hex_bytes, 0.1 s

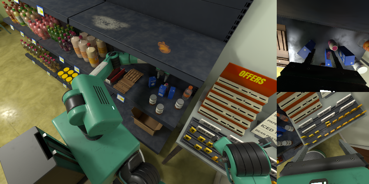R 341 544 108, 35 91 22, 54 0 -84, 110. L 200 789 718, -1 100 0, 81 0 -59, 52. Base. Camera 916, 1 81 59, 100 -2 0

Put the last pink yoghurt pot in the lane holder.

7FD8037FD80080080000081D8B7824800800800877800800800
